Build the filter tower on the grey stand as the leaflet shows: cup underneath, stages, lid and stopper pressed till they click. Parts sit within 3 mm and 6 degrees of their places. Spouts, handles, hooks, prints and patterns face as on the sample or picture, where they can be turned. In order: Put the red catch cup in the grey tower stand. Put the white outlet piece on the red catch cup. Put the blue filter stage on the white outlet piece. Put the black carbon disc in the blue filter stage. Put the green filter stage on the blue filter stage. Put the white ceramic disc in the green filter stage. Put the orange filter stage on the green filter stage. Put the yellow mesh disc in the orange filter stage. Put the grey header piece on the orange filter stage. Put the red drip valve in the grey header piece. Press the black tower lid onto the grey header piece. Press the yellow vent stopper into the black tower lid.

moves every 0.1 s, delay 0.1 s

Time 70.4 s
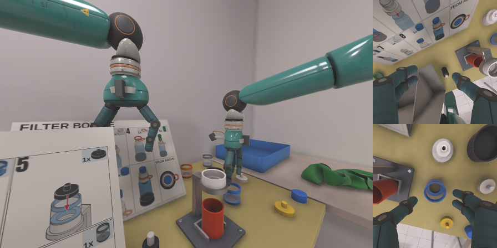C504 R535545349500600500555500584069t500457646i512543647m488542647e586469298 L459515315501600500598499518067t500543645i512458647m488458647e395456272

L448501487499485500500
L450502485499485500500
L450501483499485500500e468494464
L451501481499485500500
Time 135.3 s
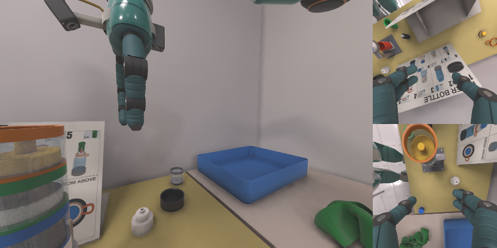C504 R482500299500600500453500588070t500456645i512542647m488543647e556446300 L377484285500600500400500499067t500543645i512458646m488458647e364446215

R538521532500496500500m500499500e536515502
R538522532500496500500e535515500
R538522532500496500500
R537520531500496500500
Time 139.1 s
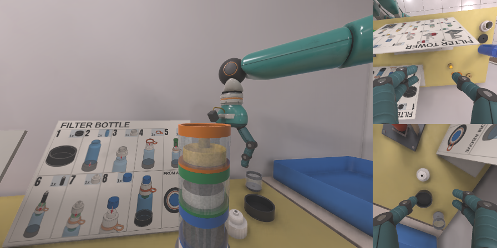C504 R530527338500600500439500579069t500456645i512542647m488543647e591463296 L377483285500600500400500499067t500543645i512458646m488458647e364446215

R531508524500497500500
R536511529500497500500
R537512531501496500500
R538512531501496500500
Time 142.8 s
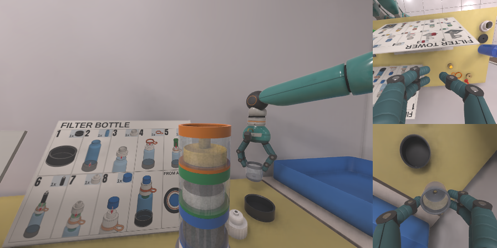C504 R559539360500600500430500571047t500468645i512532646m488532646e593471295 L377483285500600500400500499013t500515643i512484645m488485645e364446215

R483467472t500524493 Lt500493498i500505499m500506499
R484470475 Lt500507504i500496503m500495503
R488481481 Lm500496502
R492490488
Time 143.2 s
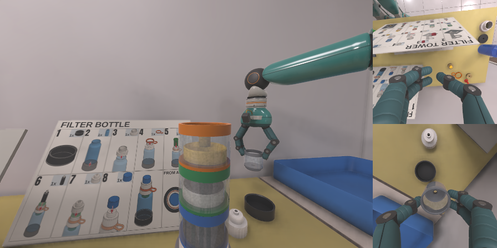C504 R552526350500600500430500571047t500468645i512532646m488532646e598464292 L377483285500600500400500499012t500515645i512485646m488485646e364446215

R496496494 Lt500503501
Lm500499500
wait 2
B500501499
B499504497
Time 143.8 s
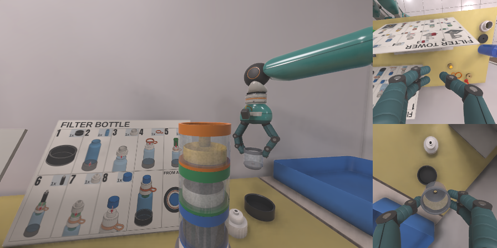C504 R551525348500600500430500571047t500468645i512532646m488532646e599463292 L377483285500600500400500499017t500518646i512483647m488483647e364446215

B498509493
R499499500 B497514489
B496518486
B495522483
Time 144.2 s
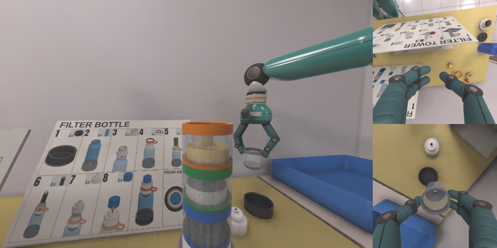C504 R551525348500600499430500571047t500468645i512532646m488532646e598463291 L377483285500600500400500499017t500518646i512483647m488483647e363446215

B495525480
B494529477
B494532475
B493534473
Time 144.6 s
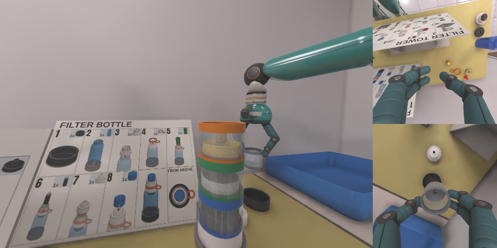C504 R551525348500600499430500571047t500468645i512532646m488532646e598463290 L377483285500600500400500499017t500518646i512483647m488483647e362446216

B493535472
B493536472
B493536471
B493537471
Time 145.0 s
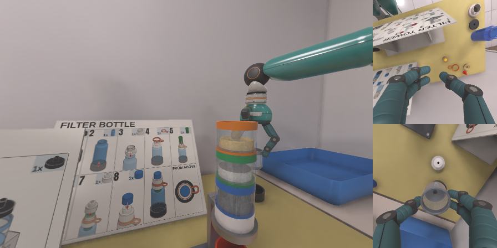C504 R551525348500600500430500571047t500468645i512532646m488532646e598463290 L377483285500600500400500499017t500518646i512483647m488483647e362446216

B493536472
B493534473
B493532474
B494530476
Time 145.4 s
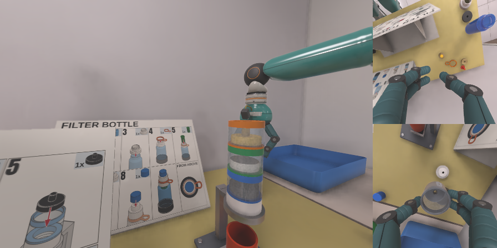C504 R551525348500600500430500571047t500468645i512532646m488532646e598463290 L377483285500600500400500499017t500518646i512483647m488483647e363446216

B495527479
B495524482
B496519485
B497515488
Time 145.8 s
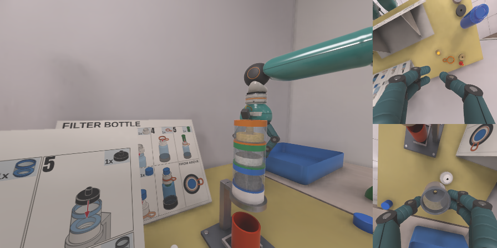C504 R551525348500600500430500571047t500468645i512532646m488532646e599463291 L377483285500600500400500499017t500518646i512483647m488483647e364446216

B498511491
B499506495
hold
hold
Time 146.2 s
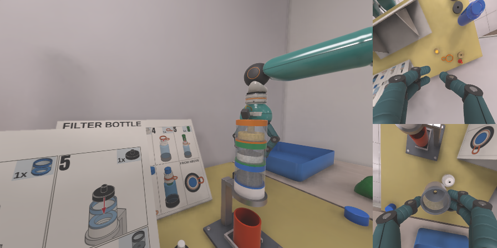C504 R551525348500600500430500571047t500468645i512532646m488532646e599463292 L377483285500600500400500499017t500518646i512483647m488483647e364446215

R500493498 L495506502500499500500
R497483494 L486514504
R493471489 L477525506500498500500
R492463485 L471535508500496500500
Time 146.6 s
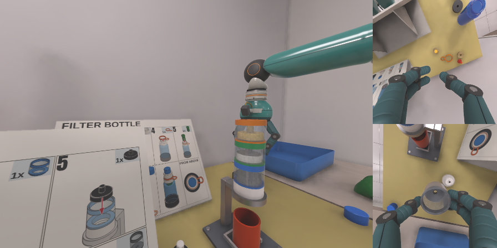C504 R550520346500600500430500571047t500468645i512532646m488532646e599460291 L373487287500600500400500498017t500518646i512483647m488483647e364447215

R491458482 L468540509500496500500
R491456481 L467541509501496501500
R490455479e499479495 L467542510501496501500
R488455478e497477495 L467542510500496500500
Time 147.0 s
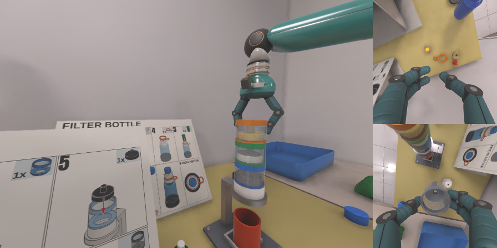C504 R546501338500600500430500571047t500468645i512532646m488532646e600452288 L359505290500600500400500491017t500518646i512483647m488483647e363450217

R487458476 L466542510500496501500
R487461474 L466542510501496501500
R487469473 L468542510501496501500
R486479473 L469542509501496501500
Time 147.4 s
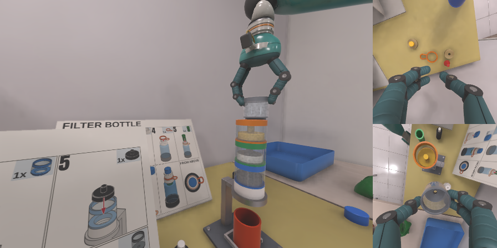C504 R540483327500600500430500571047t500468645i512532646m488532646e599444286 L344524295500600500401500485017t500518646i512483647m488483647e363457225

R491496482 L472542509501496501500
R496508493 L476540508500497501500e505518522
R499509499 L485531505500498500500
L493519503501498500500
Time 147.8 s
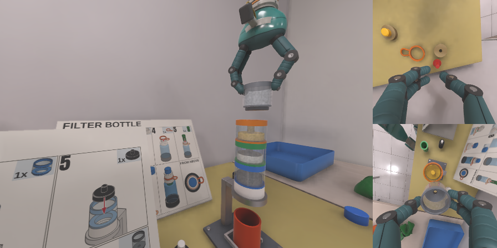C504 R537482321500600500430500571047t500468645i512532646m488532646e599443286 L333542298500600499402500480017t500518646i512483647m488483647e364465234

L497510500
hold
hold
hold
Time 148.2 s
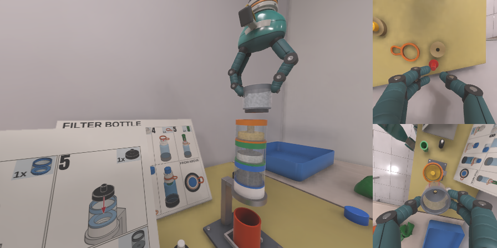C504 R537482321500600500430500571047t500468645i512532646m488532646e599444286 L331546298500600500402500479017t500518646i512483647m488483647e364466235

R495501494t500533487i500473492m500473492
R489502486t500535486i500471491m500471491
R484503480
R483505479t500535486i500471491e495495501
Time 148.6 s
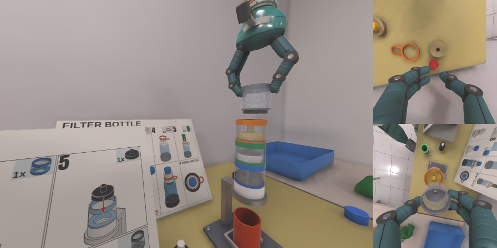C504 R533483316500600500430500571046t500468645i512532646m488532646e598443287 L331546298500600500402500479017t500518646i512483647m488483647e364466235

R489508486
R496510495
R500513499
R500514500
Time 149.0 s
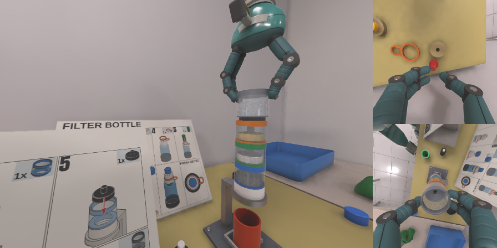C504 R529488312500600500430500571046t500468645i512532646m488532646e598444287 L331547298500600500402500479017t500518646i512483647m488483647e364466235

R500514500
R501518500
hold
hold
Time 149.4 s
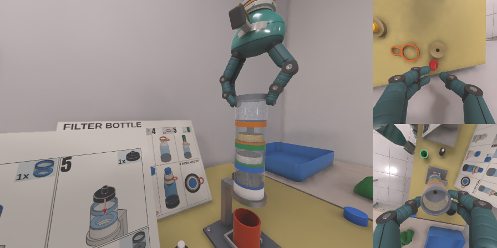C503 R529489312499600501430498571046t500469644i512532646m488532646e599445287 L331547298500600500402500479017t500518646i512483647m488483647e364467235

R501509500
R501502500
R501501500
hold
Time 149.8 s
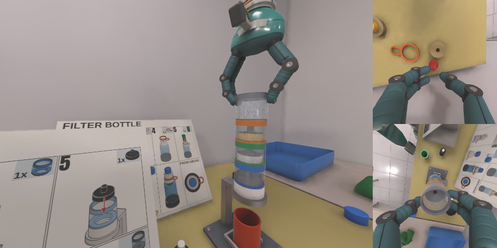C504 R529488312499600500430499571046t500468644i512532646m488531646e598444287 L331547298500600500402500479017t500518646i512483647m488483647e364466235

hold
hold
R501500500
R501498500
hold
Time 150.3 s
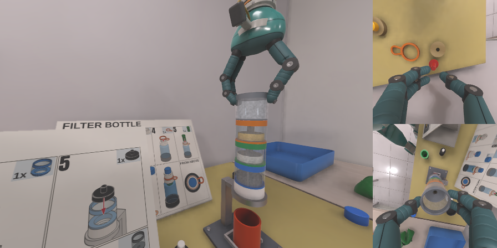C504 R529488312499600500430499571046t500468645i512532646m488531646e598444287 L331546298500600500402500479017t500518646i512483647m488483647e364466235

hold
L501505502
L501510503
L501516504
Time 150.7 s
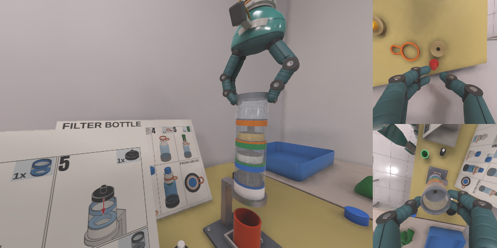C504 R529488312499600500430499571046t500468645i512532646m488532646e598444287 L332548299500600500402500479017t500518646i512483647m488483647e365467236

L501519503
L501517502
L500512500500500501500
L500507500
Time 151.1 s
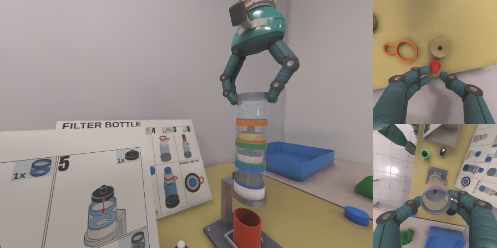C504 R529488312499600500430499571046t500468645i512532646m488532646e598444287 L332555300500600500402500479017t500518646i512483647m488483647e365471238

L500502499
L500500499
hold
Rt500528490i500478494m500478494 Lt500495500i500505500m500505500
R500500499t500510498i500492499m500492499 Lt500494500
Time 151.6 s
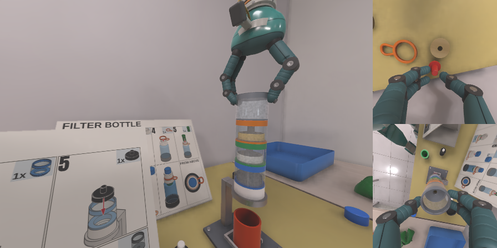C504 R529488312499600500430499571046t500468645i512532646m488532646e598444287 L332556300499600500402499479017t500518646i512483647m488483647e365471238

R500502499t500499500i500501500m500501500 Li500506500m500505500
Rt500498500i500502500m500502500 Lt500494500i500506500m500506500
R501501500t500497500i500503500m500503500 Lt500499500i500501500m500506500
R501500500t500496500i500503500m500503500
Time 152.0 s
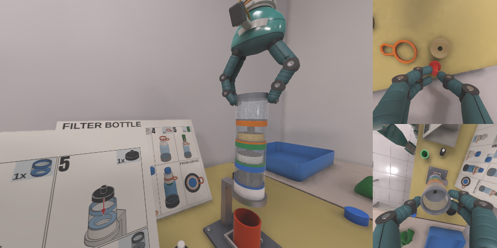C504 R529488312499600500430500571051t500466645i512534646m488534646e598444287 L332556300499600500402499479006t500512646i512488648m488489647e365471238

R500498500t500491500i500508500m500508500 Lt500498499i500503499
R500490500i500509500m500508500 Lt500495498i500505498m500501499
R500482500i500506500m500506500 L500499500
R504476498i500502500m500502500 L500492500
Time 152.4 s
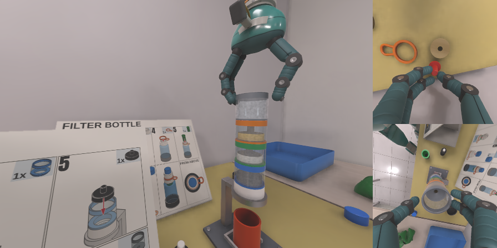C504 R530485312500600500430500571066t500458645i512542646m488541646e598443287 L332556300499600500402499479004t500512646i512488647m488493646e365471238

R511473496i500499500 L503483500500503500500
R526479489 L516474500500509499500
R541489483e533496473 L529468499499514499500
R548497480 L538466499500517500500
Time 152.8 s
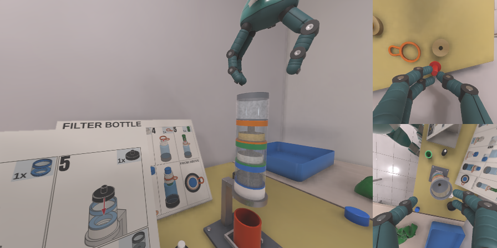C504 R538476308500600500430500571068t500457645i512542646m488542646e606440279 L337547300500600500401500488003t500511646i512488647m488493646e364464233

R549502480 L542467500500518500500
R549505481 L544472499499519500500
R548503481500500499500 L545471501500519500500
R548504480 L545472500500518499500
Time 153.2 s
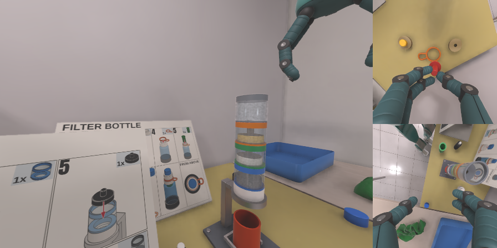C504 R560477300499600500430500571068t500457645i512542646m488542646e622443261 L355534300499600500401499516003t500511646i512488647m488493646e363457227

R548505480 L545472499499518499500
R545508481 L546473500499518500500
R539511484e515507456 L546474500500518500500
R527512490e509507469 L546474500500518499500
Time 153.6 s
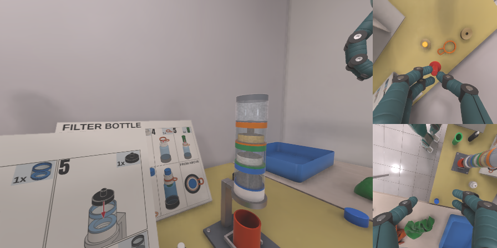C504 R580480291500600500430500571068t500457645i512542646m488542646e631446240 L375521300499600500410499543003t500511646i512488647m488493646e364454227

R513512495 L546474500499518499500
R505507499 L547473501499518499500e506491514
R501503500 L547476501499518500500e507490518
L547476500500518500500e509490520
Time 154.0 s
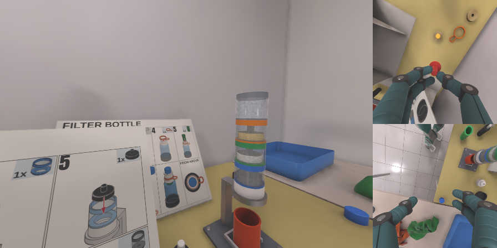C504 R586484289500600500430500571068t500457645i512542646m488542646e633446235 L396509300499600500425499566003t500511646i512488647m488493646e367450233

L547479500500518499500e511493522
L548476500500519499500e513492523
L548477500500518500500e516491526
L549478500500518500500
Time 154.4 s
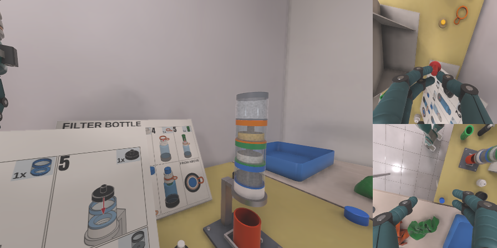C504 R586483289500600500430500571068t500457645i512542646m488542646e632446235 L417499300500600500447499585003t500511646i512488647m488493646e373446243

L549480500499518500500
L549480500500518499500
L550481500500518499500
L550482500500518500500
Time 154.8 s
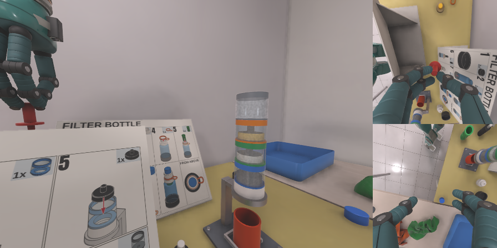C504 R585483289500600500430500571068t500457645i512542646m488542646e632446235 L439489300500600500472500596003t500511646i512488647m488493646e383442256

L550482500500518500500e534486526
L551483500500519500500
L551484500500518500500
L551486499500518499500
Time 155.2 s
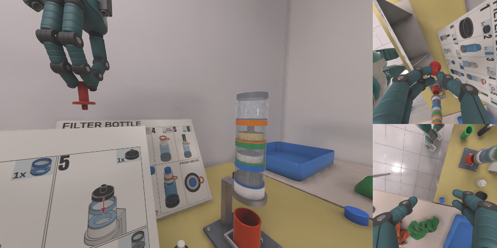C504 R585483289500600500430500571068t500457645i512542646m488542646e632446235 L461482301499600500501500600003t500511646i512488647m488493646e399437268

L550486500500518499500
L551487500500518500500
L552488500500518500500
L552489500501518500500
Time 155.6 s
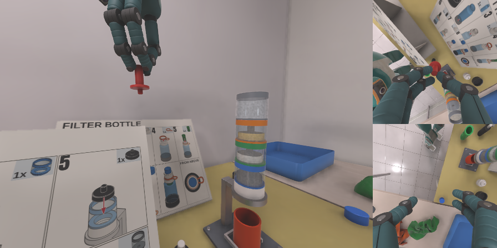C504 R585483289500600500430500571068t500457645i512542646m488542646e632446235 L484475301499600500528500596003t500511646i512488647m488493646e419434276

L552489500501519500500
L551490500500518499500
L552491499500518499500e549489496
L552492500501518500500e551486490
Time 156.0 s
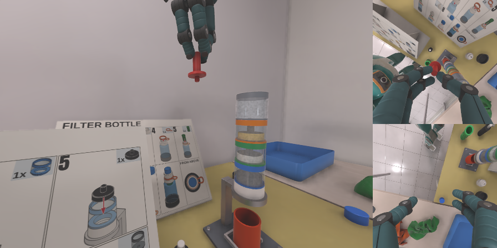C504 R585483289500600500430500571068t500457645i512542646m488542646e632446235 L507471301500600499554501584003t500511646i512488647m488493646e442431277

L552493500501518500500
L550499500500517499500
L545502500501516499500
L531507500501512500500
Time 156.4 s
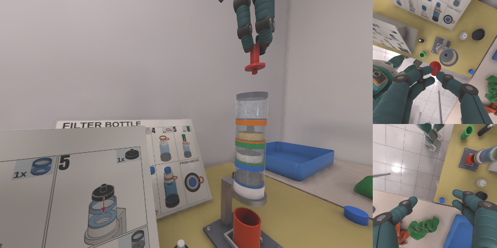C504 R585483289500600500430500571068t500457645i512542646m488542646e632446236 L530469301500600499574500567003t500511646i512488647m488493646e466431273

L516509500500507500500
L506506501500503499500
L501502501501501499500
hold
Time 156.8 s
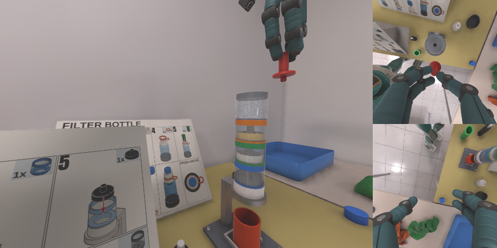C504 R585483289500600500430500571068t500457645i512542646m488542646e632446235 L537472301500600500581500559003t500511646i512488647m488493646e471432272

hold
L496501505
L491502512
L486502518
